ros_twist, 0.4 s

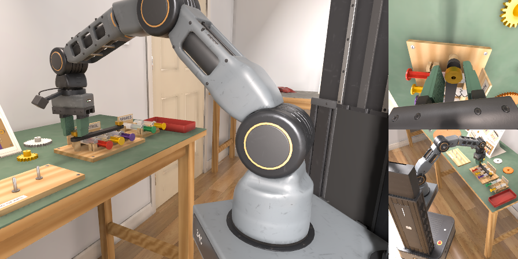R 434 -403 70, 0 0 -100, 88 -47 0, 33. Base. Camera 325 390 259, -28 -93 -24, -96 28 1

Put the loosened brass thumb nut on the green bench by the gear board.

twist: {linear: {x: 0.000, y: -0.001, z: -0.001}, angular: {x: 0.00, y: 0.00, z: -0.07}}
gripper: {position: 0.016}
cmd_vel: {linear: {x: 0.000, y: 0.000}, angular: {z: 0.000}}
